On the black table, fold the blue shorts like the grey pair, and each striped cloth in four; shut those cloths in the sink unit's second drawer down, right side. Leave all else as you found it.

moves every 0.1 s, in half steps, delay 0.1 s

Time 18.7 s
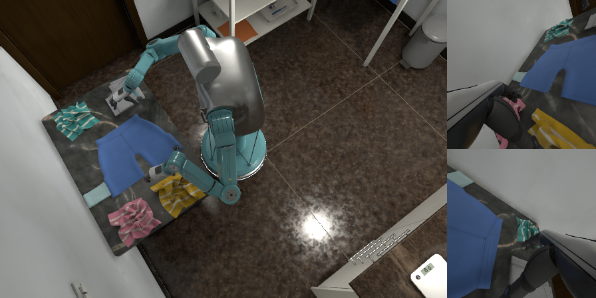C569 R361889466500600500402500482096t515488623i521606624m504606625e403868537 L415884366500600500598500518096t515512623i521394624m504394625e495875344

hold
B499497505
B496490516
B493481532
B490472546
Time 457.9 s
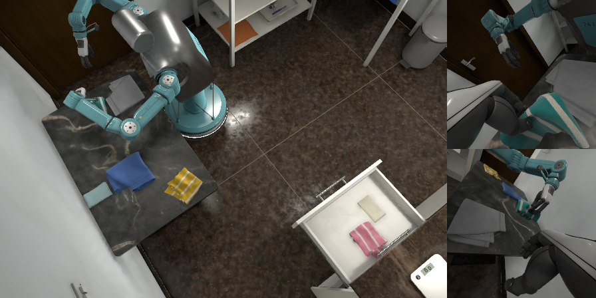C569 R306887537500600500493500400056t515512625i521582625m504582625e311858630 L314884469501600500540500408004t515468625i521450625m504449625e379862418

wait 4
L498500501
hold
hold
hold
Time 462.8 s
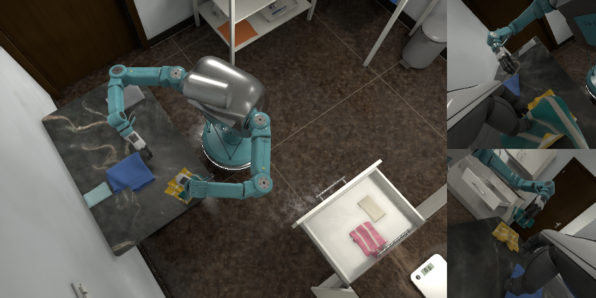C569 R397894396517597481563474427056t515512625i521582625m504582625e360867490 L452885352501600500584500446004t514468625i521450625m504449625e535862346

B511557553
B511552548
B510545542
B508536533
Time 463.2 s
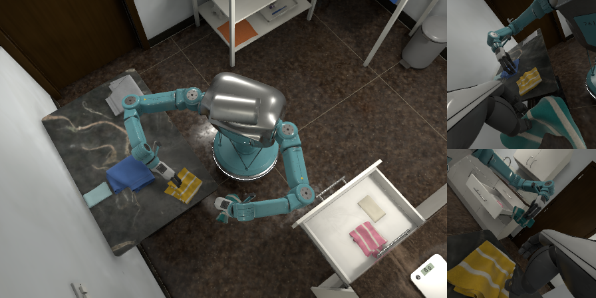C569 R434894362520597484574475438056t515512625i521582625m504582625e381867448 L495885327500600501592500461004t514468625i521450625m504449625e578863335

B505525523
B503513513
hold
hold
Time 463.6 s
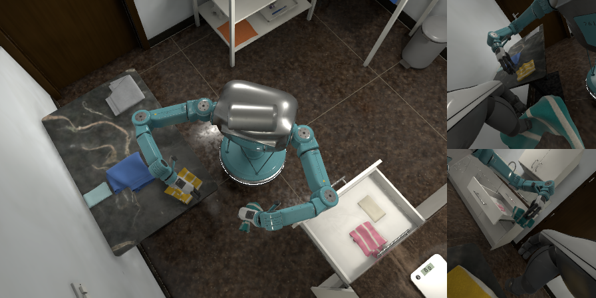C569 R453893348521597486579475444056t515512625i521582625m504582625e393867430 L516885318500600501595500468004t514468625i521450625m504449625e598863332

hold
hold
hold
hold
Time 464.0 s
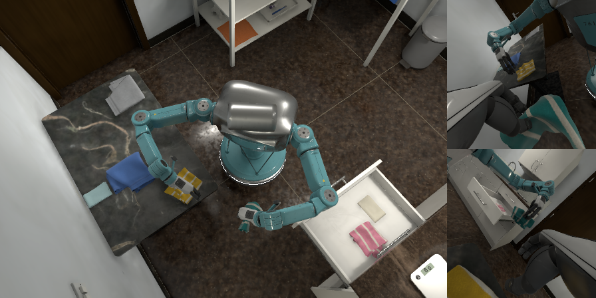C569 R452893348521597485579474444056t515512625i521582625m504582625e393867430 L515885318500600501595500468004t514468625i521450625m504449625e598862332

hold
hold
hold
hold
